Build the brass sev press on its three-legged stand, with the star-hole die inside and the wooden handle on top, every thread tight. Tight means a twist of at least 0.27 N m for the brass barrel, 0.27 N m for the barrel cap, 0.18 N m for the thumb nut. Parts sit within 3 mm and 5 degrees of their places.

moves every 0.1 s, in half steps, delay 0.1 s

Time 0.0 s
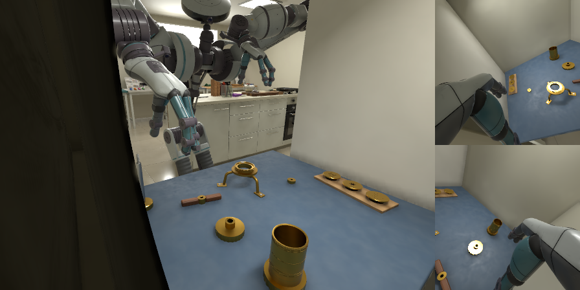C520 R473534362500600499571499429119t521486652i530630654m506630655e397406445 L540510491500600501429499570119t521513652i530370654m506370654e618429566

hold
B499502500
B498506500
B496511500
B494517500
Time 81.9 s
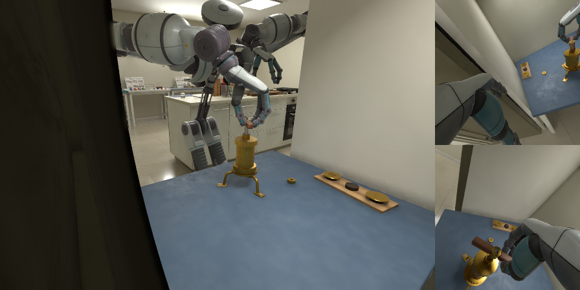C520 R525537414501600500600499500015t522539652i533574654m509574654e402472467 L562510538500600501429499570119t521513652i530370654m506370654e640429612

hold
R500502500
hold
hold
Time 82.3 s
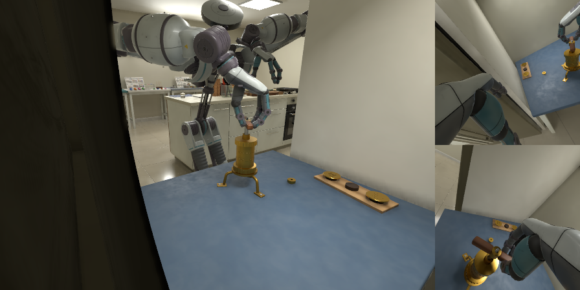C520 R525537414501600500600499500015t522539652i533574654m509574654e402472467 L562510538500600501429499570119t521513652i530370654m506370654e640429612

R500500500t500507498i500496499m500496498
R500498500t501500500i500500501m500499500
R500496500t500499500i500501500m500501500
R500494500
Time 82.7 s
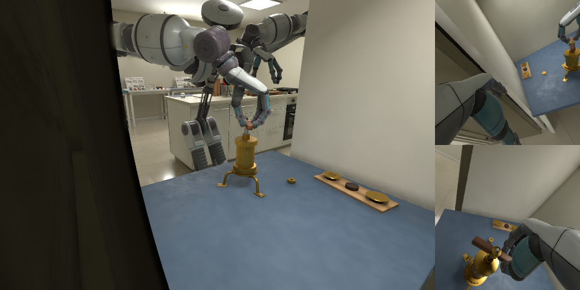C520 R525537414501600500600499500017t523538653i533575655m509575655e402471467 L562510538500600501429499570119t521513652i530370654m506370654e640429612

R500484500t499500500i500501500m500501500
R502468500500502500500t500499500i500501500m500501500
R515456505500512500500t500495500i500506500m500506500e502494498
R531454509500524502500t499491500i500510499m500511499
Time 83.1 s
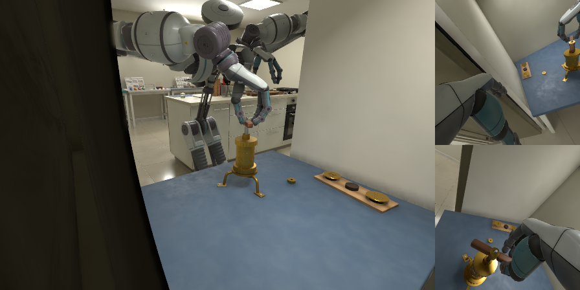C520 R526532414501600500600499498020t522536653i533576655m509577655e402471467 L562510537500600501429499570119t521513652i530370654m506370654e640429612

R549470512500538502500t499488501i500513500m500513500
R562488515500550500500i500510500m500510500
R568506516500556500500t500496500
R568512516498556500500e545466483
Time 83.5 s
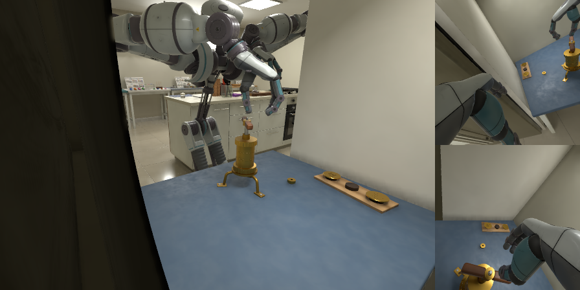C520 R536527417500600501595500468045t521525653i533590654m509591654e407464465 L562510538500600501429499570119t521513652i530370654m506370654e640429612

R566528516498556500500
R562550517498554500500e567474475
R560574517498550500500e576486471
R556596514498546500500e584496469
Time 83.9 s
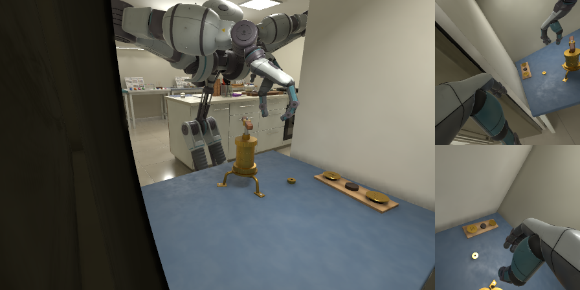C520 R550535420500600501575501434046t522525653i533591654m509592654e421458460 L562510538500600501429499570119t521513652i530370654m506370654e640429612

R552608513498544500500e595502467
R549614512498542502500e603512469 Le502502500
R549608512498540502500e608518472
R546608514498538500500e614530475
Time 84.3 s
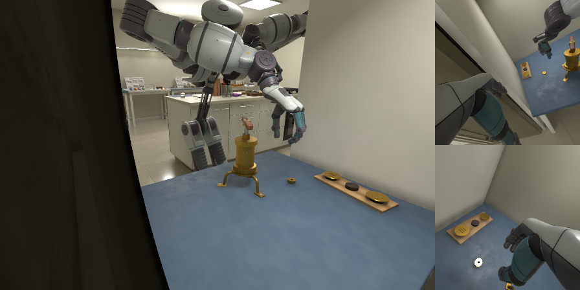C520 R561557423500600501550501413046t522525653i533591654m509592654e443460453 L562510537500600501429499570119t521513652i530370654m506370654e640429612

R541600511498536500500e602534481
R535582507498530500500e584532487
R523562505498520500500e563528493
R507550506
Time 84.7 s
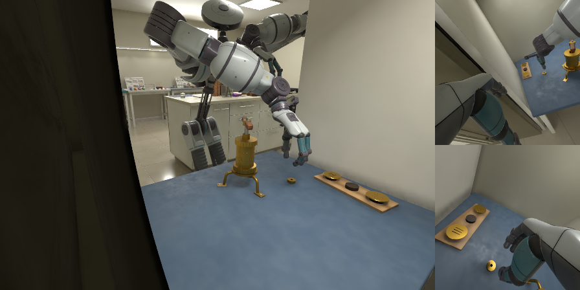C520 R570575425500600501528501404046t522525653i533591654m509592654e461466450 L562510537500600501429499570119t521513652i530370654m506370654e640429612

R500528502
R498512502
hold
hold
